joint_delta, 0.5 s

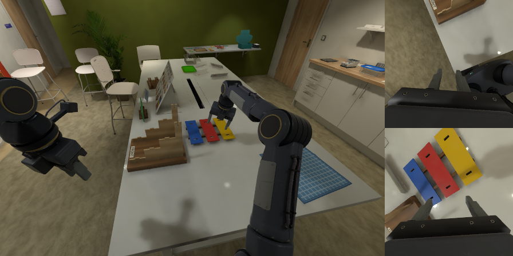R joints 17 37 8 54 -20 71 30, 622 -393 136, 26 4 -96, -62 -76 -20, 83. L joints -18 5 10 87 -17 90 -11, 388 148 284, 11 -9 -99, -61 -79 0, 34. Torso joints 591. Base. Head -21 38. Camera 54 -32 619, 74 -29 -61, -36 -93 0

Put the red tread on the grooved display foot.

R502602536447384324304500 L500500500501500500500500
